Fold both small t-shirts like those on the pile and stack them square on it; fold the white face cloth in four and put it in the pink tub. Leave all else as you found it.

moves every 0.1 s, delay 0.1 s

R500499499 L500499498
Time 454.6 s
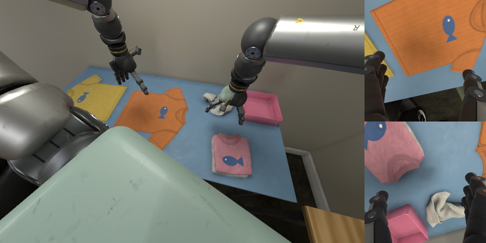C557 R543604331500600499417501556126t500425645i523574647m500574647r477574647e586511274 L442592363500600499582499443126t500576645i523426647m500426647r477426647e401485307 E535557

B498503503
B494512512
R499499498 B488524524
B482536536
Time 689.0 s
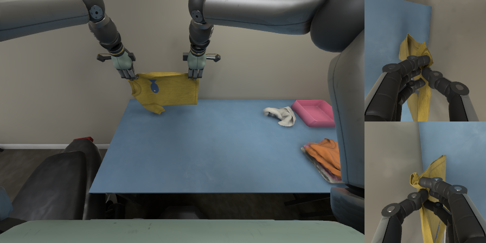C549 R511573395500589546500546411000t500496643i523500643m500513648r477502644e564504310 L435574396500589546500454589000t500503642i523498644m500486647r477495645e396507299 E500549

R501514480 L501513480501500500500
R500515480501500500500 L501515480501500500500
R500517480 L500517480501500500500
R501518480501500500500 L500518480502500500500
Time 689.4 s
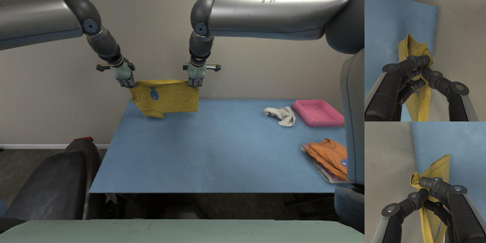C549 R511579387500588547500547412000t500496643i523500643m500513648r477502644e571504309 L435580387500588547500453588000t500503642i523498644m500486647r477495645e389509296 E500549

R501519480502500500500 L501518481
R501519480 L501519481501500500500
R501520480 L501520481501500500500e491507496
R501520481501500500500 L500520481501500500500
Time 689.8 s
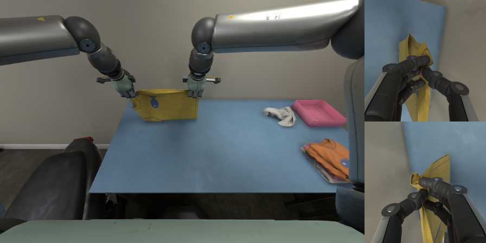C549 R511588379500587549500549413000t500496643i523500643m500513648r477502644e575507310 L435589379500587549500451587000t500503642i523499644m500486647r477495645e383514293 E500549

R501521481e503505502 L501520481502500500500
R501521481501500500500 L501522480r500503499
R500519481502500500500 L501520481501500500500
R501520481 L500520481501500501500t500490495
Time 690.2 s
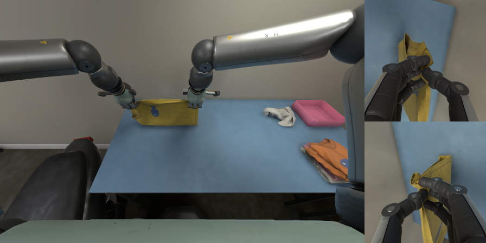C549 R512597371500586551500551414000t500496643i523500643m500513648r477502644e577509311 L436598371500586551500449586000t500503642i523499644m500486647r477495645e379517291 E500549

R501520481501500500500 L501519481502500501500
R501519481502500500500 L501518482m500514496
R501519480 L500519481501500500500i500501499r500503498
R501519480502500500500 L500519480502500500500m500514495e494508497
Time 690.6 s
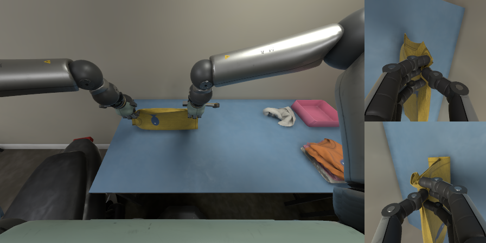C549 R512606363500585553500553415000t500496643i523500643m500513648r477502644e577513312 L435607363499585553500447585000t500503642i523499644m500486647r477496645e375522290 E500549

R500518481 L501518480m500514495
R501519480502500500500 L501518480502500500500t500489494r500503499
R501520480502500500500 L501519480502500500500
R500519480502500500500e490508506 L501519480502500500500
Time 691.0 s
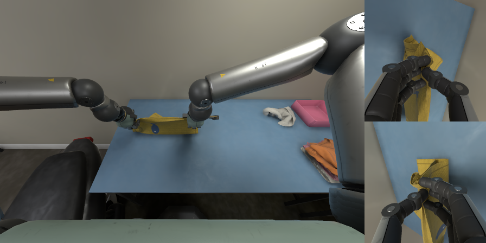C549 R512615355500583555500555417000t500496643i523500643m500513648r477502644e575517315 L435616355499583555500445583000t500503642i523499643m500487648r477496644e373526288 E500549

R500519480502500500500e488508506 L501519480502501500500e492522498
R501519480502500500500e487511506 L501519480502501500500
R501519480502500500500e487512506 L500519481502500500500
R501518481502500500500 L501517482502500500500e495519498
